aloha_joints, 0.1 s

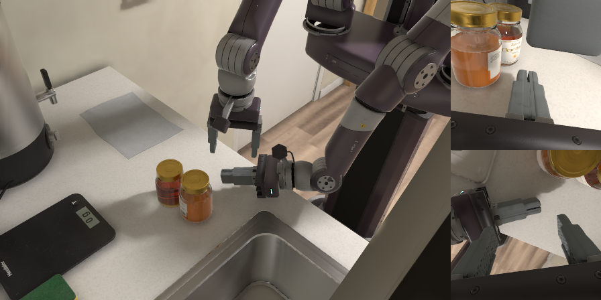R joints -12 47 3 82 0 48 156, 533 -89 138, -1 0 -100, 60 -80 0, 79. L joints -17 49 73 37 -43 -61 -166, 542 -98 46, 57 -80 -21, -82 -58 -1, 1. Torso joints 827. Camera 992 323 696, -53 -51 -68, -70 71 2
[-0.299, 0.851, 1.271, 0.638, -0.746, -1.070, -2.894, 0.01, -0.212, 0.829, 0.056, 1.434, -0.004, 0.835, 2.717, 0.84, 0.827]

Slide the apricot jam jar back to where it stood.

[-0.297, 0.859, 1.267, 0.635, -0.755, -1.073, -2.892, 0.00, -0.212, 0.829, 0.060, 1.438, -0.004, 0.823, 2.718, 0.84, 0.827]
